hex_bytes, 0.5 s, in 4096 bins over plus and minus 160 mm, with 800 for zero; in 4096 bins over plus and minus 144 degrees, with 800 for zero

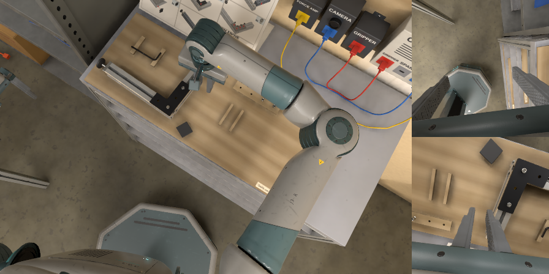R 7 925 381, 0 100 0, -90 0 43, 23. L -480 827 257, 0 100 0, 56 0 83, 128. Base. Camera 1867, 1 97 24, 100 -1 0

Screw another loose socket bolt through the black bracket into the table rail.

7A55AC7FF8028004E5D2D7FC8027FF800800800000800800800
